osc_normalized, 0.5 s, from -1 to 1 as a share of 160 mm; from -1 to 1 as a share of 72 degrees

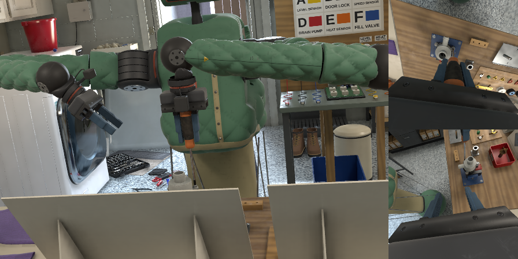R 553 -191 243, 0 71 -71, 100 0 0, 55. L 625 24 217, 0 0 -100, 3 100 0, 29. Camera 1869 260 584, -95 -17 -27, -14 98 -12

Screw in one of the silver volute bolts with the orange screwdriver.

[0.002, 0.001, -0.001, 0.000, 0.000, 0.000, 0.00, 0.002, 0.005, 0.000, -0.006, -0.001, 0.801, 1.00]
